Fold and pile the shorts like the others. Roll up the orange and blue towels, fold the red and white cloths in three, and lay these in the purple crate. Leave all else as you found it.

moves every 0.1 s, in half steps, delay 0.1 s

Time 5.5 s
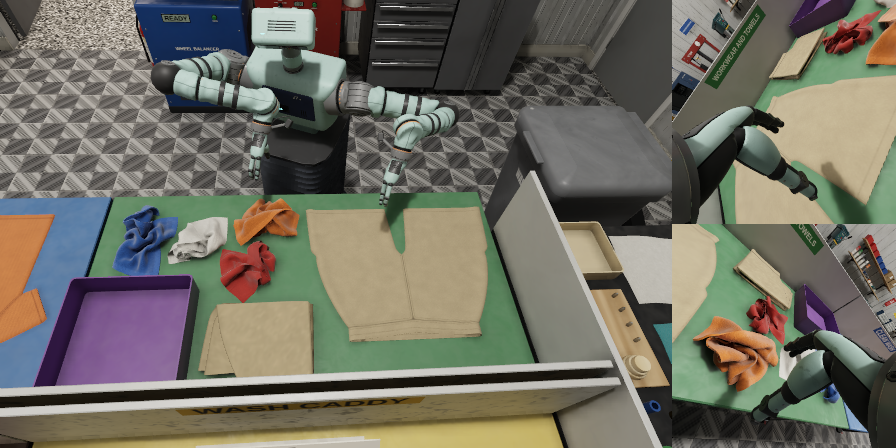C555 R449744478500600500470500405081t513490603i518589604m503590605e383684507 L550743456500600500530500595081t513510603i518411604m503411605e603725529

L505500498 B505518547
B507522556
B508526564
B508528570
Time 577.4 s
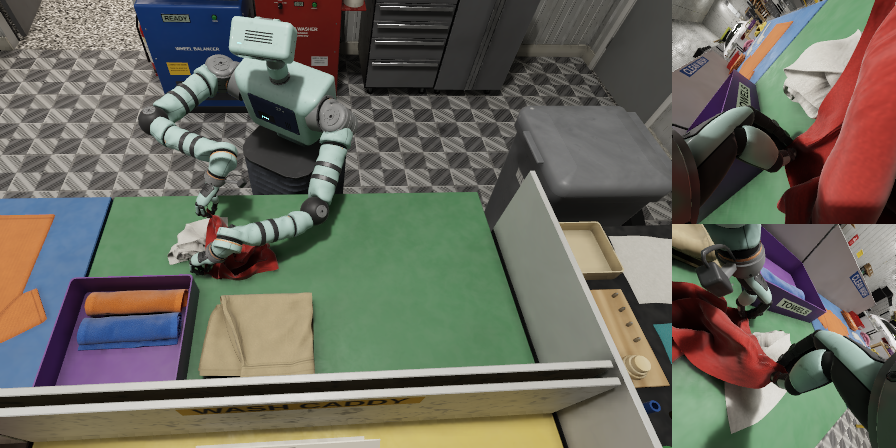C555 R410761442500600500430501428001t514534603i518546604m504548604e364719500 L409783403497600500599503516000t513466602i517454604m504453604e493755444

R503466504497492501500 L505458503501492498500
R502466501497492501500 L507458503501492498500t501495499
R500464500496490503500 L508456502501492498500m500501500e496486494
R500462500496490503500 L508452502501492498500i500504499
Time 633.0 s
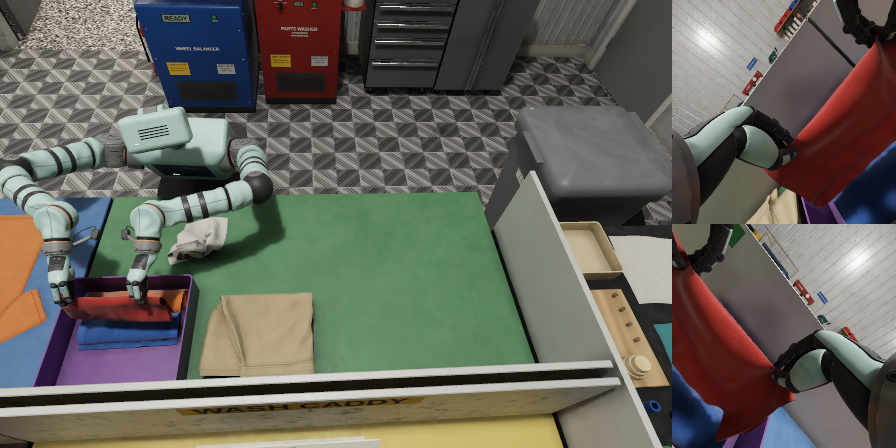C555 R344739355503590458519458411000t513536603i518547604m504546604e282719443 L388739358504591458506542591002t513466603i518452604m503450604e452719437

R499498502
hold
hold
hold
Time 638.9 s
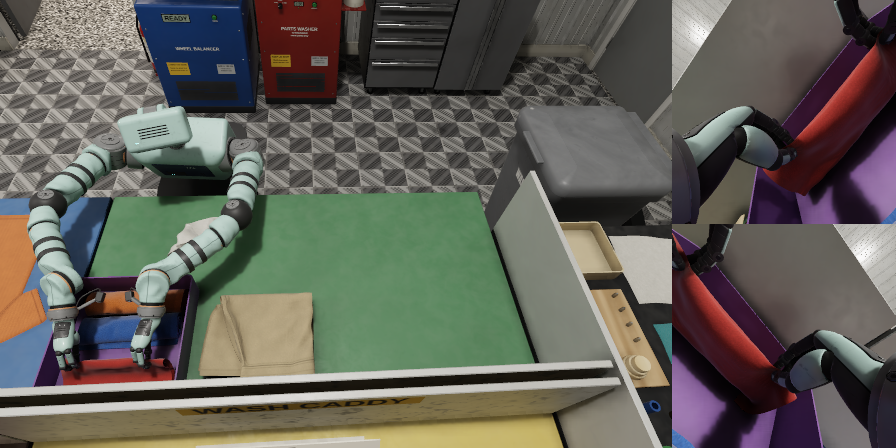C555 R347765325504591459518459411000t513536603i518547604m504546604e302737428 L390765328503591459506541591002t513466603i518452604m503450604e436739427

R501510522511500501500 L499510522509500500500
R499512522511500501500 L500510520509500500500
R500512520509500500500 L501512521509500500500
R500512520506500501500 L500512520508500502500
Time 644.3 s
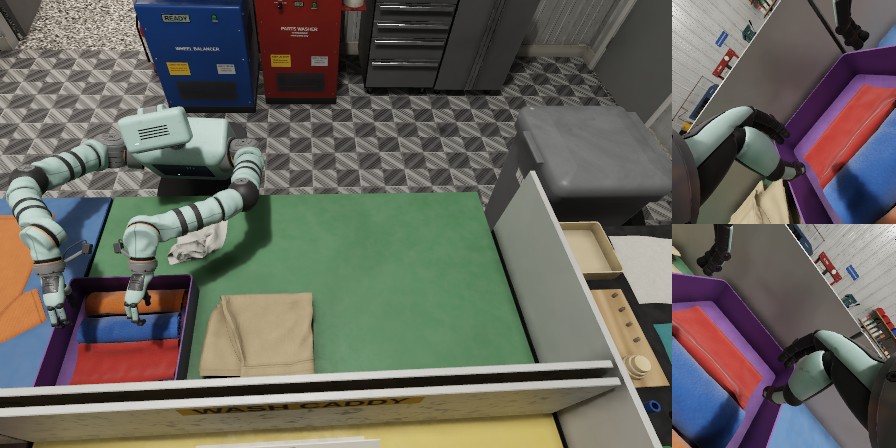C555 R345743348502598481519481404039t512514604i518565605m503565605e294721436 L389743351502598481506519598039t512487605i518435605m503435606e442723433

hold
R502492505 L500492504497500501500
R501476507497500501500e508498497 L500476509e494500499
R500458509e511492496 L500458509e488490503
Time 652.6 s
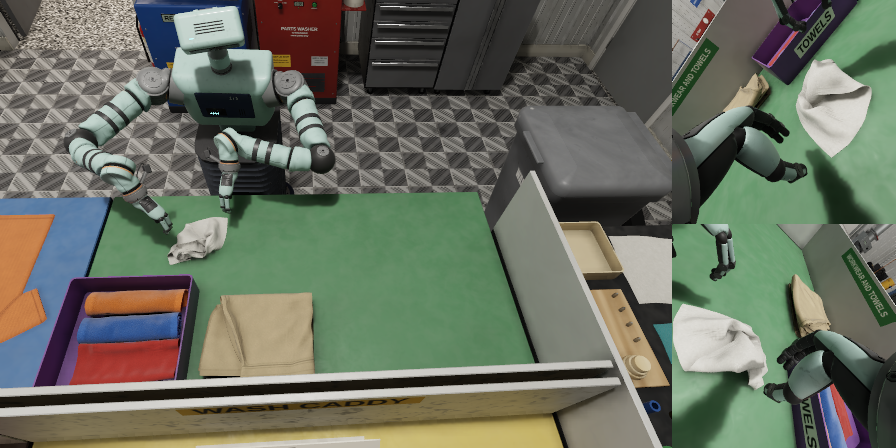C555 R379754424491600502582509443032t513517604i518562605m503562605e311728481 L423764456500600499500501600044t513489605i518432605m503432606e497730478

R508500506502480505500 L522492510e520502509
R508502506502480505500 L522492510
R510502507502480505500 L520494509
R510502507501480507500i500501500m500501500 L517494506
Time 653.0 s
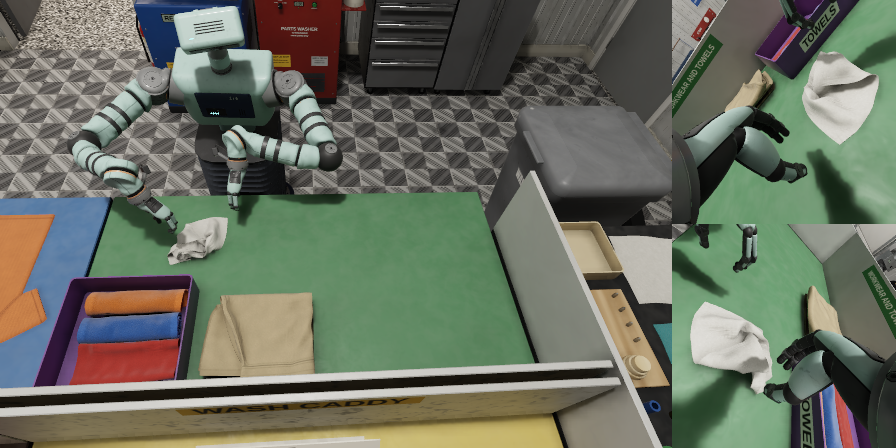C555 R381755425486599502590513458032t513517604i518562605m503562605e314728479 L428763458500600499500501600044t513489605i518432605m503432606e503730480

R510502507501480507500 L514494507
R510502507502480505500t500499500 L514494507
R510502507504480506500 L509496504
R510502507503480508500
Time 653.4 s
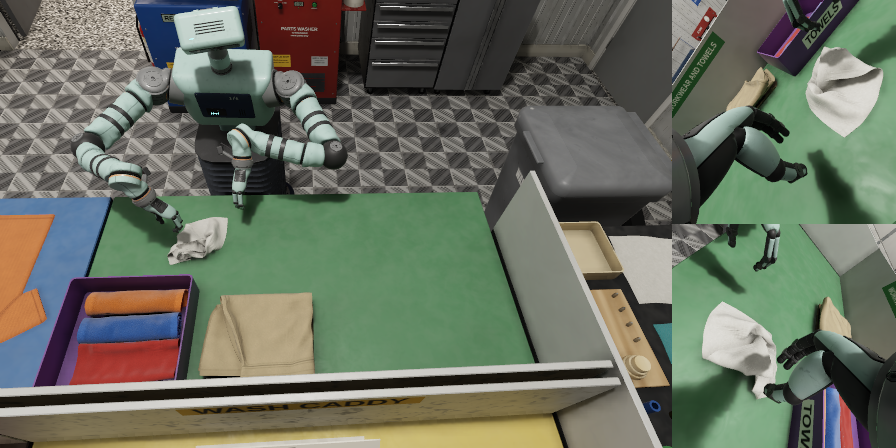C555 R383756426482598501594518472033t513517604i518563605m503563605e317728477 L432763459500600500500500600044t513489605i518432605m503432606e506729482

R511504505501480507500
R511504505502480505500
R512504508502480505500
R510502507502480505500i500501500m500501500
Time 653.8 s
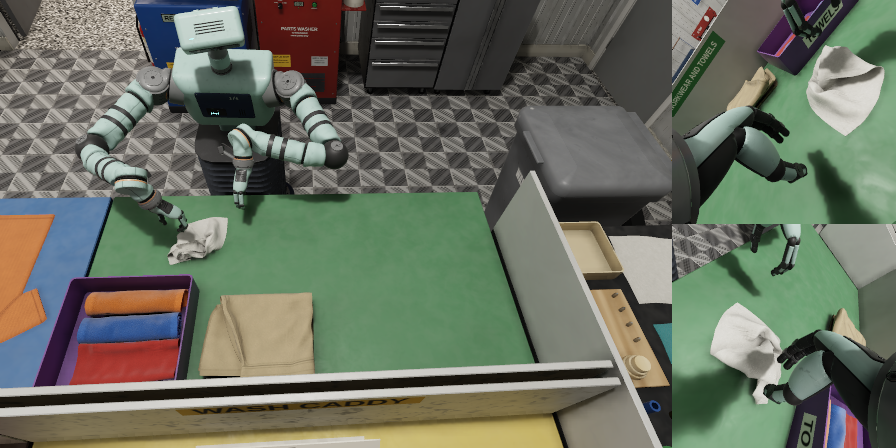C555 R385757427477597500597523488034t513516604i518563605m503563605e321728475 L432763459500600500500500600044t513489605i518432605m503432606e506729482

R512502508504478506500
R510504507503478508500
R510506507501480507500
R510504507499480506500t500499501
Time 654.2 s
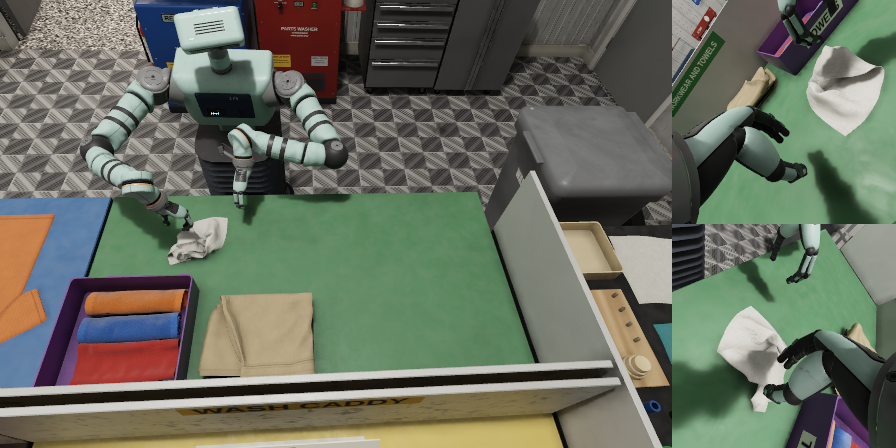C555 R387759428472596497596528504035t513516604i518563606m503564605e326727473 L432763459500600500500500600044t513489605i518432605m503432606e506729482

R510504507499480506500
R510504507499480506500
R509506509499482506500
R509508509498482508500
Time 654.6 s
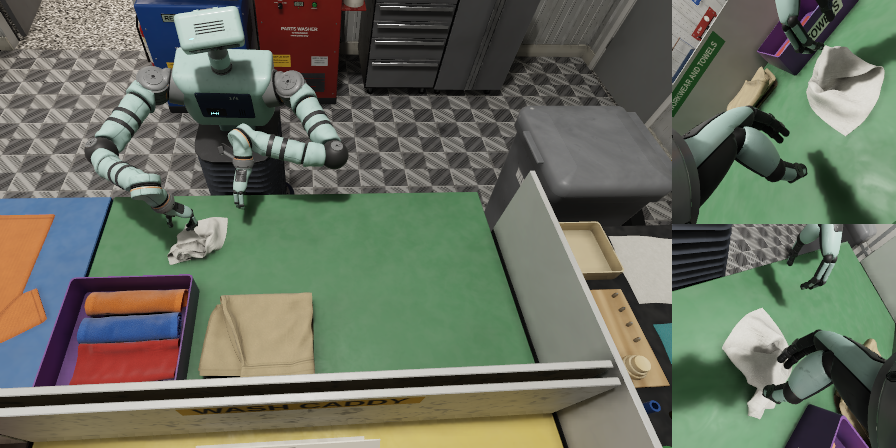C555 R389760428468595493593533519036t513515605i518563606m503564605e330727472 L432763459500600500500500600044t513489605i518432605m503432606e506729482

R510508507497482507500
R510508507497480507500
R514512509496476509500
R517518510495472511500
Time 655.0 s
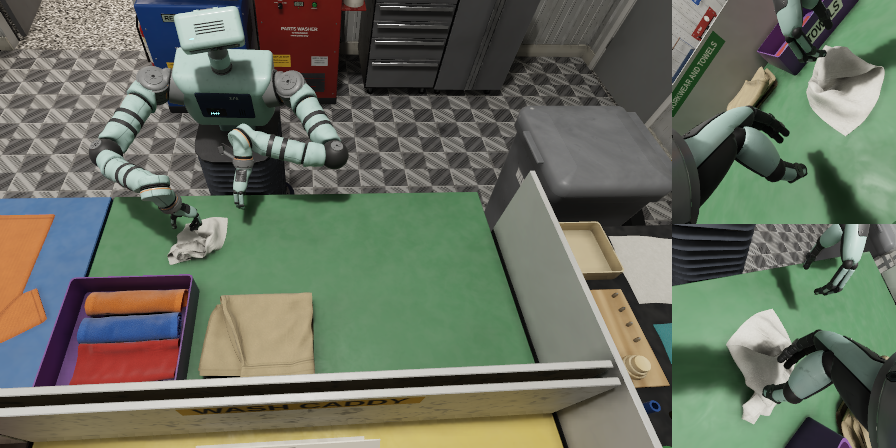C555 R392763429464592486587538531036t513515605i518563606m503564605e333728471 L432763459500600500500500600044t513489605i518432605m503432606e506729482

R516520512494470513500
R515520511495472511500
R512518508496476509500
R510516507497480507500
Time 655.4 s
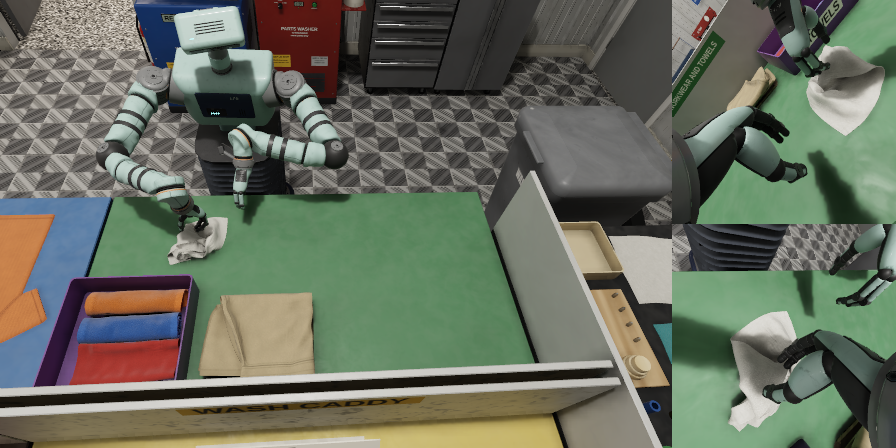C555 R395767431461589476576546545036t513515605i518563606m503564605e338730470 L432763459500600500500500600044t513489605i518432605m503432606e506729482

R506514507498488504500
R502516505
R499522502
R497526501
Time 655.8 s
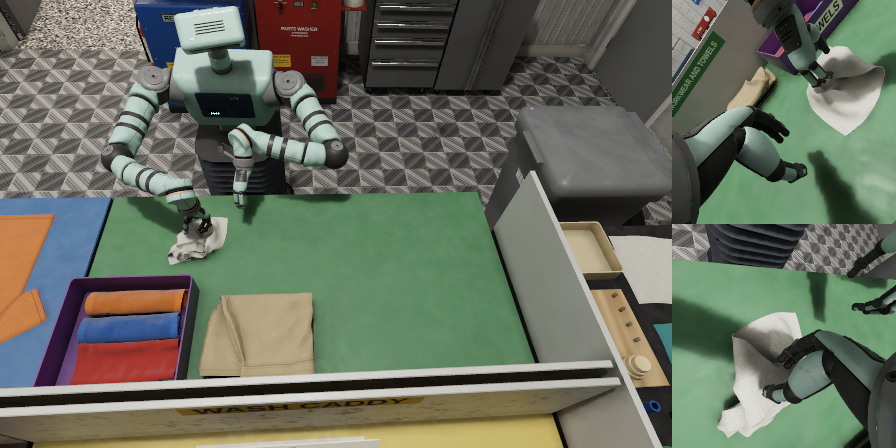C555 R397772432461587469568550553036t513515605i518564606m503564605e340732470 L432763459500600500500500600044t513489605i518432605m503432606e506729482

R499526502
R501526503
R501522503
R498518504
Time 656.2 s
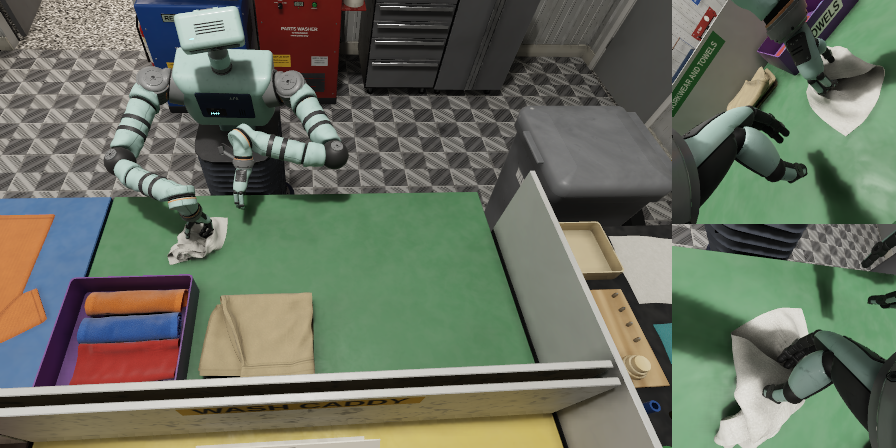C555 R397778432461587470568550553036t513515605i518564606m503564605e340736471 L432763459500600500500500600044t513489605i518432605m503432606e506729482

R498510504
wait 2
Rt500502500i500498500m500498500
Rt500506499i500497500m500499500
R497496501t501510498i500494499m500497499
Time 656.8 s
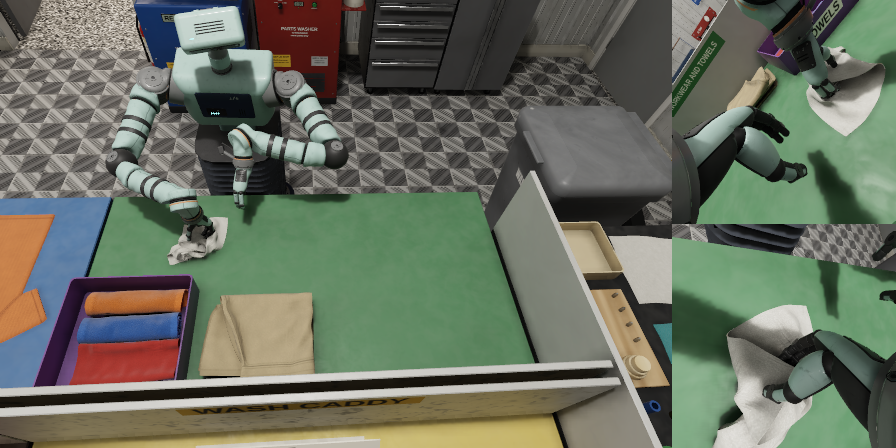C555 R396781432461587470568550553035t513515605i518563606m503563605e340738471 L432763459500600500500500600044t513489605i518432605m503432606e506729482

Rt501510498i500494499m500497499
Rt500505499i500496499
Rm500498500
hold
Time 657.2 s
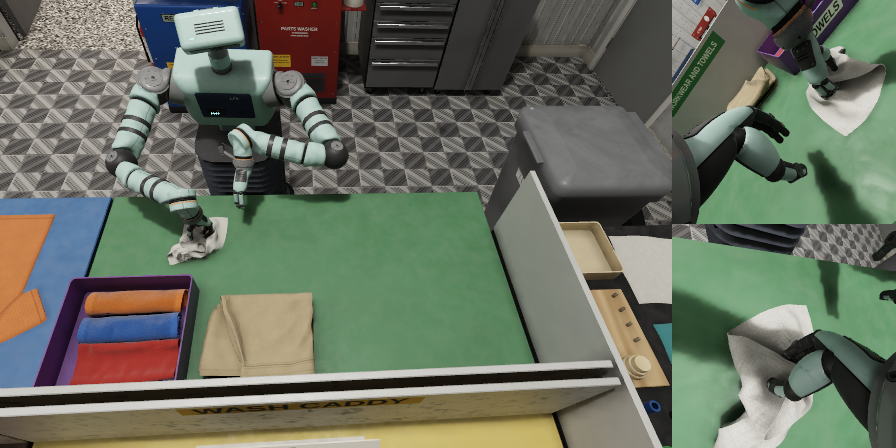C555 R396781431461587470569550553020t513525603i518556604m504559604e340738472 L432763459500600500500500600044t513489605i518432605m503432606e506729482

Rt500501500i500499500
Rt500505499i500496500m500497500
R500496500t500506499
Rt500506499i500496499m500497500
R497498501t500505499i500497499m500497500
Ri500497499
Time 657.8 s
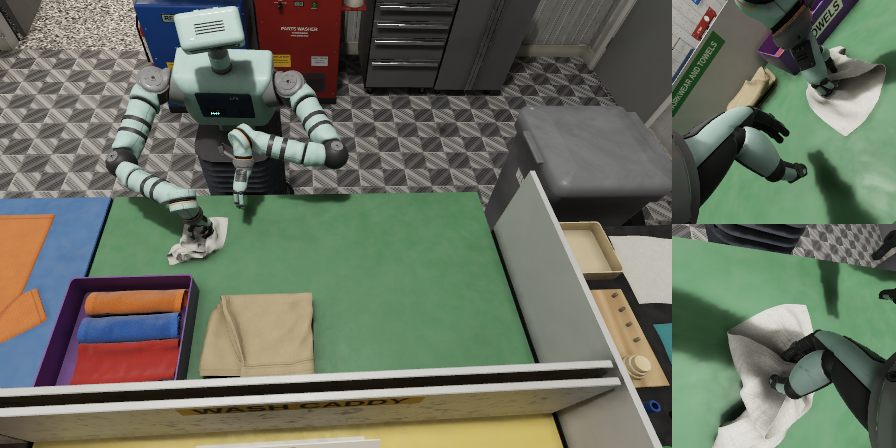C555 R396781431461587470569550553012t513530602i518552604m504556604e340738471 L432763459500600500500500600044t513489605i518432605m503432606e506729482

R499496502t500503500m500497500
Rt500502500i500498500
R499496502t500502499i500498500m500498499
Rt500503499i500497500m500498499
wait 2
R497498501m500498500
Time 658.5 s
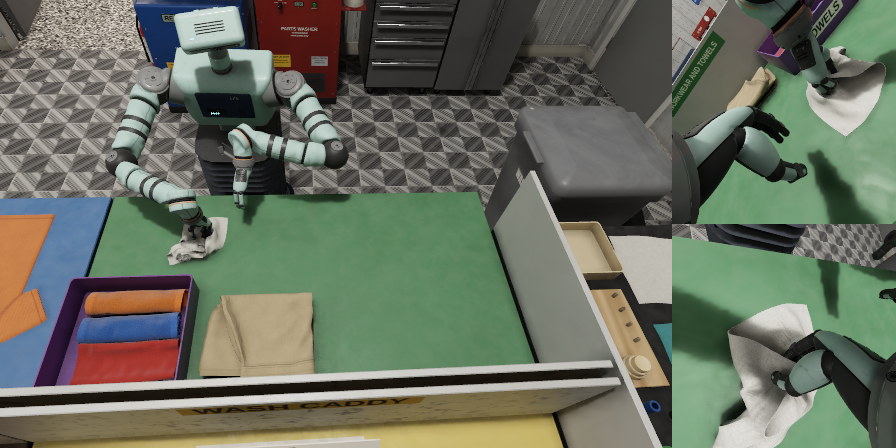C555 R396781431461587470569550553003t513534602i518548604m504552604e340738471 L432763459500600500500500600044t513489605i518432605m503432606e506729482

hold
R499496502t500503499i500498499
hold
Rm500499500
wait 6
R496498503 L498496504
hold
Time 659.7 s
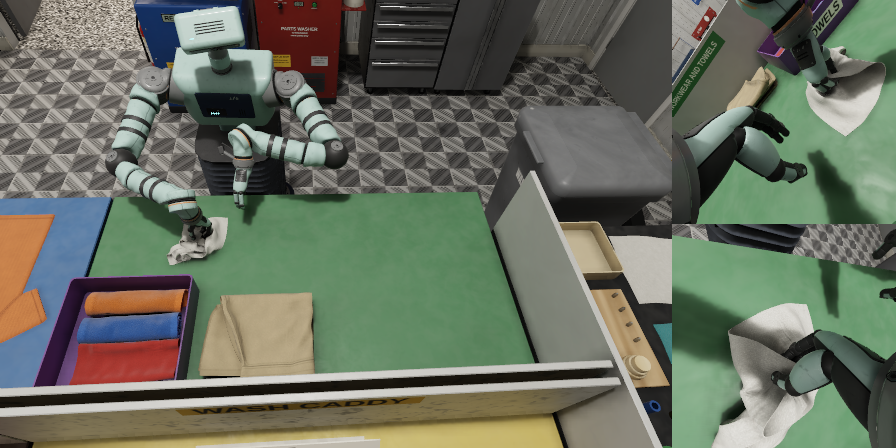C555 R396781431461587470568550553002t513534602i518548603m504551604e340738471 L432763459500600500500500600044t513489605i518432605m503432606e506729482

hold
hold
L499498502
R499494502
R496478503502504496500
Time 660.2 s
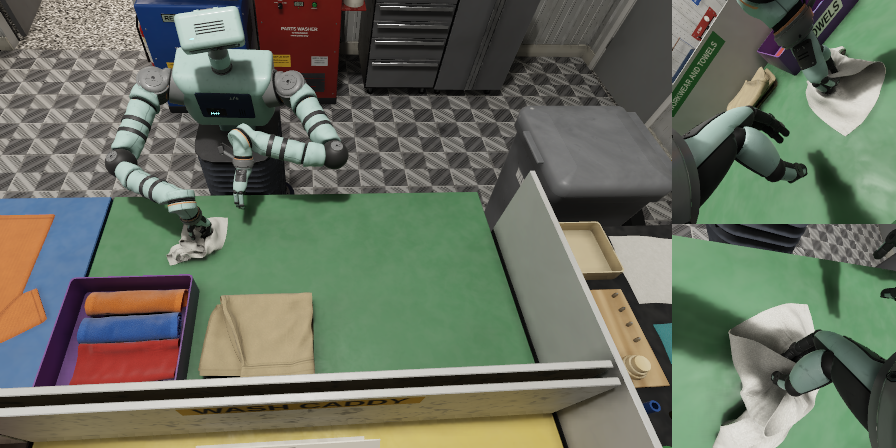C555 R395781431461587470569550553002t513534602i518548603m504551604e340738472 L432763459500600500500500600044t513489605i518432605m503432606e506729482

R494462504503510493500
R493456506507514490500
R490456506508516488500
R489464506508518488500
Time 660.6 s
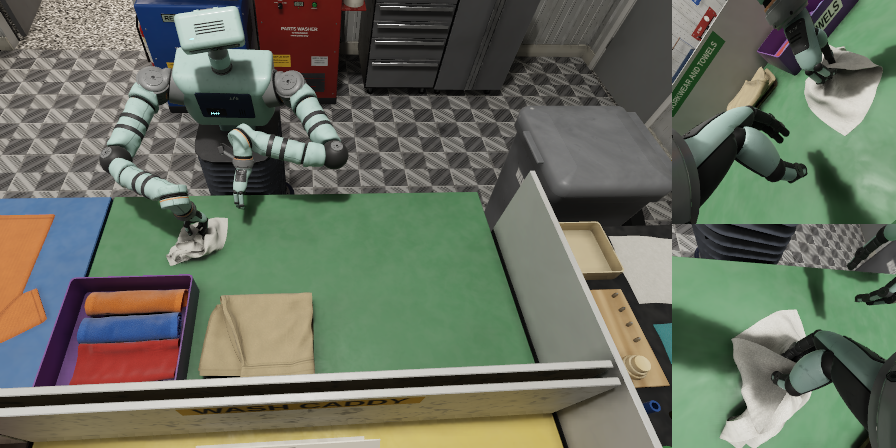C555 R394774432464590476575544549002t513535602i518548603m504551604e337735471 L432763459500600500500500600044t513489605i518432605m503432606e506729482

R486472507505522489500
R484476506502526490500e474504508
R483478508502530490500
R479480508503532488500
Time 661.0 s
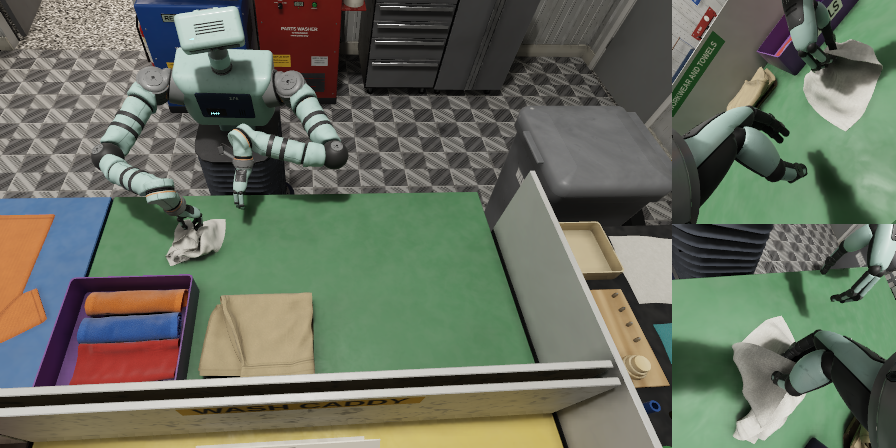C555 R392768433468593485586535536002t513535602i518548603m504551604e332733472 L432763459500600500500500600044t513489605i518432605m503432606e506729482

R479480508503532488500
R479482508503532488500
R477486507503532488500
R480492506502526490500
